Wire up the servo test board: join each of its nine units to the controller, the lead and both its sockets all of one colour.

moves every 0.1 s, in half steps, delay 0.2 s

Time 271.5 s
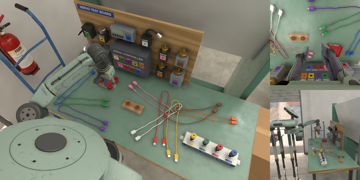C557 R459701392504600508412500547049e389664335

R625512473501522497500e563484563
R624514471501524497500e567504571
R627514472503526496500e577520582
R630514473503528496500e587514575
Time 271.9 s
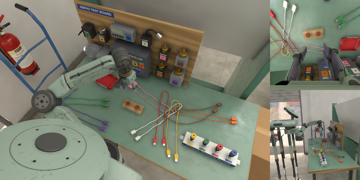C557 R486704386506600508420500560052e402663350

R625514473503528496500e590500560
R626514470503530496500e596498553
R627514472502532495500e606524559
R624516476502532495500e610536554
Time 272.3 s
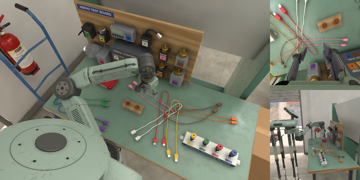C557 R514707379509599508434499575052e423664365

R628518474502532495500e613526542
R625518473502532495500e609512526
R627518472502534495500e612512518
R628520474502532495500e613516511
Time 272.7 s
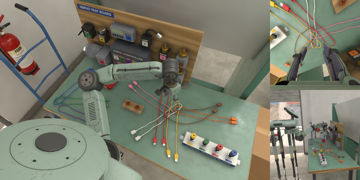C557 R541711373513599507454500589052e448669374

R623520474502530495500e611518503
R625520473502532495500e611516494
R626522475502530495500e614518486
R626524475502528495500e612520478
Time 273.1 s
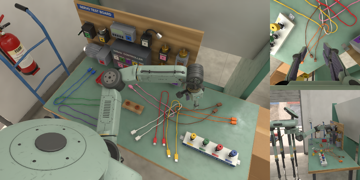C557 R572716366517598503480501598052e473673374

R624526476502526495500e610522469
R626528475502526495500e612526460
R623532477502522495500e605526452
R623536477502520495500e606528440
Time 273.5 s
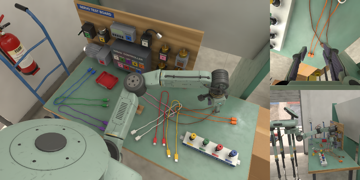C557 R599721360520598499500501600052e498678367

R613542479502516495500e599528435
R599546484500512496500
R573546490501508497500
R543542496
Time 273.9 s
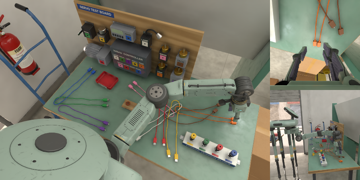C557 R621729355521598497512501599052e521684352

R517526503
hold
R500500504501500497500
hold
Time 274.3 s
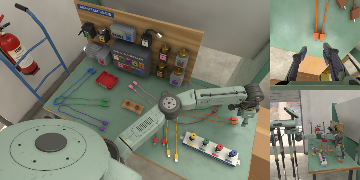C557 R629736353521598496515501599052e527688347

R503500501500500500472
R518502500500500500500
R532508497
R530520498
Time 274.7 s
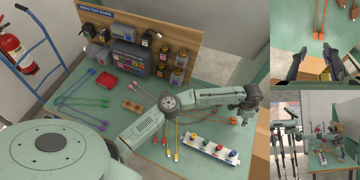C557 R630736354522597496515500599047e528688346

R521528498
R512536501
R504538500
R500532500
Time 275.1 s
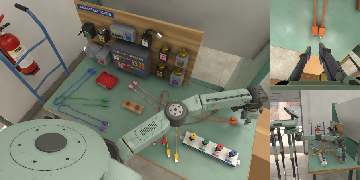C557 R636742353522597496515500599024e534691338

R496520502
R486510503
R473504505e462494546
R469500505
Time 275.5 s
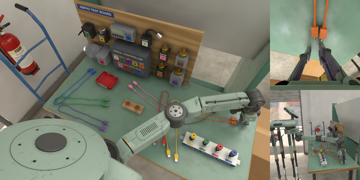C557 R635747353522597497515500599024e532694342

R467498505
R469498505
R470500506
R467500505
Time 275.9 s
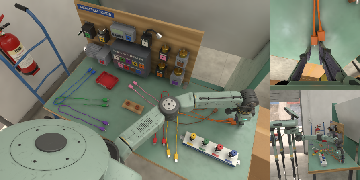C557 R629747354522597497515500599024e524693352

R467500505
R467500505
R470500504
R481500503500500500500
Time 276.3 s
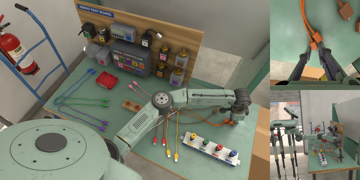C557 R622747355523597497515500599024e516693358

hold
hold
hold
hold
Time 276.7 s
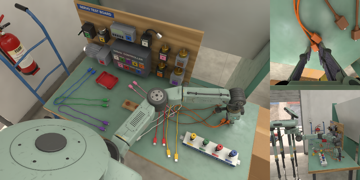C557 R618747356523597497515500599024e514693360

R500502500500500500526
hold
hold
hold
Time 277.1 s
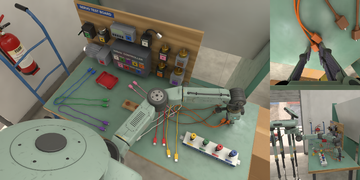C557 R618747356523597497515500599031e514693360

hold
hold
hold
hold
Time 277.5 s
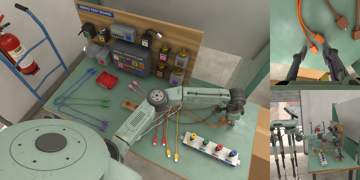C557 R618747356523597497515500599050e514693360

R500498500500484500476e500490500
R501498497500466500500
R500500496500458500500
R498502496500458500500
R499500498500460500500e503490496
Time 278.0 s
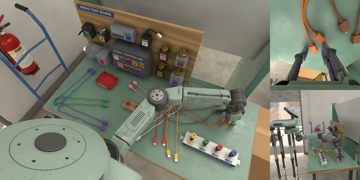C557 R618747355523597502491500600032e514691360

R498500496500462500500
R499500498500476500500
hold
hold
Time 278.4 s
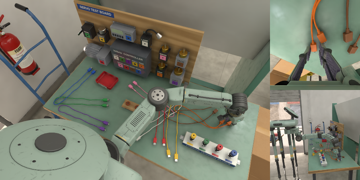C557 R618747355522597507469500595026e515690360

hold
hold
hold
R499500498500490500500
R500502496500484500474
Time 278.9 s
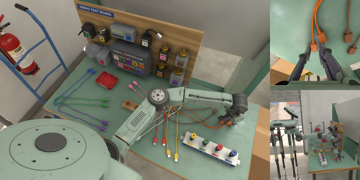C557 R618747355522597507469500595026e515690360

R500502496500488500500
hold
hold
hold
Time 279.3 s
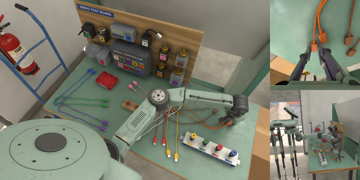C557 R618747354521597509462500592018e515690359

hold
hold
hold
R507498492
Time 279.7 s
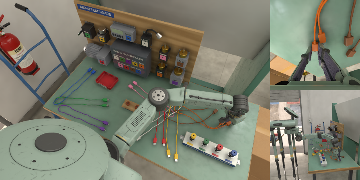C557 R618747354521597509462500592017e515690359

R517498485
R522498482e520494481
R519498484
R519496484
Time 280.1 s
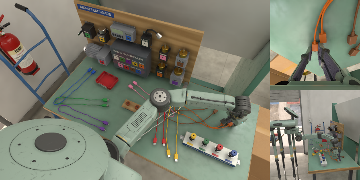C557 R621747352521597509462500592017e518689357

R519498484499500498510
R513500489
R501502497
R480502492
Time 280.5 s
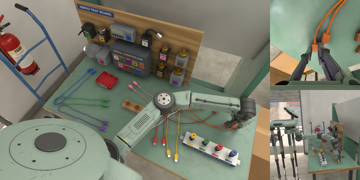C557 R624747349522597509462500592024e521689354

R466500486
R475498490
hold
R500502500499498503500
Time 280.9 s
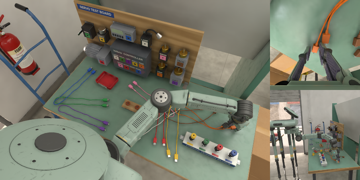C557 R619747347522597509462500592028e517689357

hold
hold
hold
R498502501500528500500e492500506
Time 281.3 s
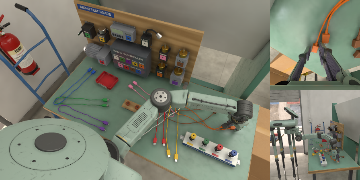C557 R620747347521597509461500592028e518689357

R498504501500550500473
R499502503500538500500
hold
hold
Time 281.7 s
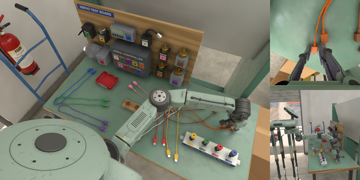C557 R619747347522597503484500599022e516690358

hold
hold
hold
hold
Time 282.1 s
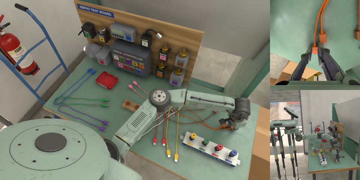C557 R619747347522597503484500599017e516690358

R495488485500512500500
R488478472500524500500
R486480467502536499500
R486488467500548500500e488498508
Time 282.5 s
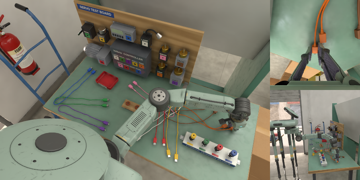C557 R618745344523597502493500600017e515689359

R487498466498554501500e494504505
R487506469498552501500e494510505
R487516469500540500500
R487520470500526500511
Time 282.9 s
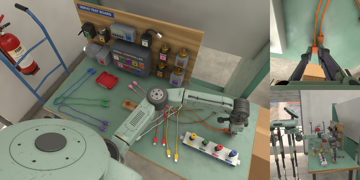C557 R615744337522597493530500595017e514690360

R492522479498514501500
hold
hold
R498498501
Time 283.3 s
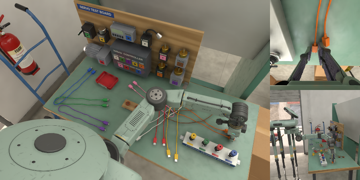C557 R613747333521597490542500591028e513692361

R490500503
R482502509
R486500507
hold
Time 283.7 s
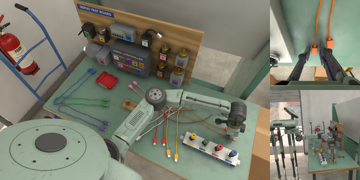C557 R611747334521597490542500591029e511692363

hold
hold
R502502499500506500500
R504504498500510500472
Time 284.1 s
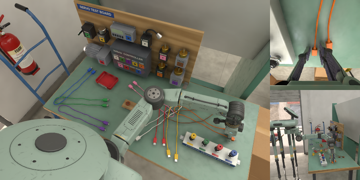C557 R611747334521597490542500591029e510692363

R502502499500508500500
hold
hold
hold
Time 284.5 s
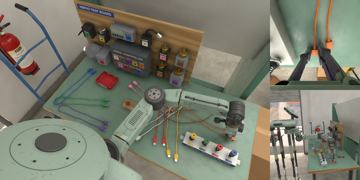C557 R611747334521597489546500589018e511693363

hold
hold
hold
R496474504
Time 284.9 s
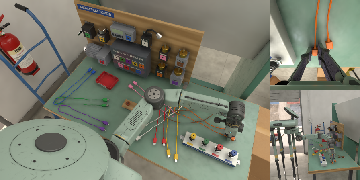C557 R611747334521597489546500589017e511693363

R487444511500496500500e487464504
R467422528500488500500
R447414542500480500500
R429420558500470500500
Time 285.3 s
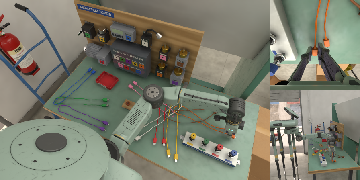C557 R608737337521597490543500590017e507687364

R417432566501464502500e414456534
R407444573499458503500e404458532
R401454574498454501500e400466528
R398466573498450501500e397474522
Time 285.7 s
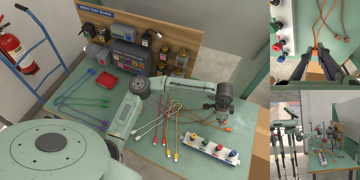C557 R590722351523597496518499598017e489678372

R394474573499446503500e392476516
R390484571499446503500e393480509
R389492569498446501500e392484503
R389498569500446500500e393486496
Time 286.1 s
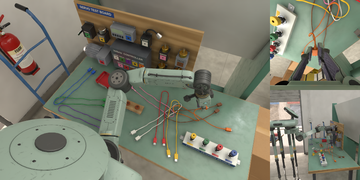C557 R568716366523597505479500598017e465673375

R386504568501444502500e394492490
R388512567499446503500e401496485
R390516566498450501500e402498480
R389522569500452500500e407502475
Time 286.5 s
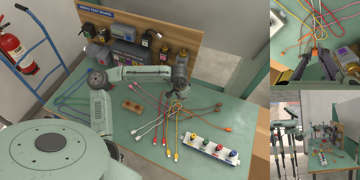C557 R543716381520597513442500582017e442671374

R392528570500454500500e416510475
R405536574499460503500e434516479
R420542581499466503500e450520485
R450544588501472502500e479522497
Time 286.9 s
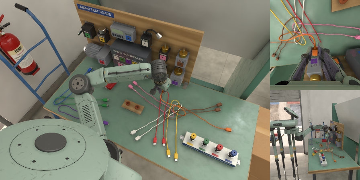C557 R521722396514597519418501558017e424673369

R482538585502480499500e510520511
R509526572e529514517
R520514557503498501500
R515504530
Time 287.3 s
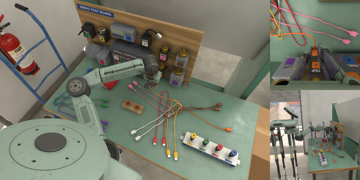C557 R514731414511597520410501544017e423678370

hold
R503498501500500500500
hold
hold
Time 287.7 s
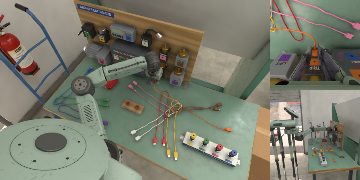C557 R516731418510597521410500544017e426678371

R507498510
R513496522502500499500
R515498526
R512500523
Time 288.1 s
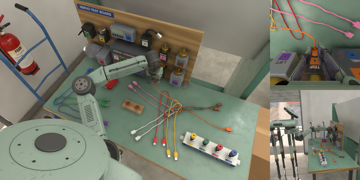C557 R518731420511597521410500544017e428679372

R509500518
R508500516
R507500514
R508500516
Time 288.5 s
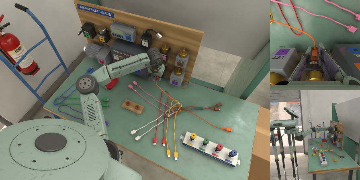C557 R520731424511597521410500544017e432680373

R511500521
R512502523e515494504
R511502521e507496501
hold
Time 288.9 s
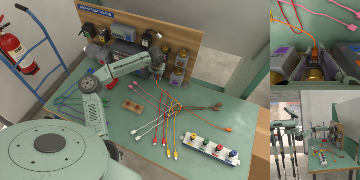C557 R521730426509598519410500544017e435679374

hold
hold
R503502505
R498502496
R499502494
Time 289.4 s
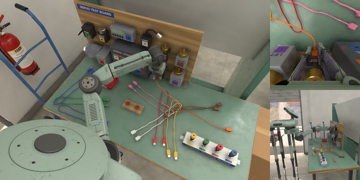C557 R521731426510598520410500544017e434679374

hold
hold
R500500496498500501515
hold
hold
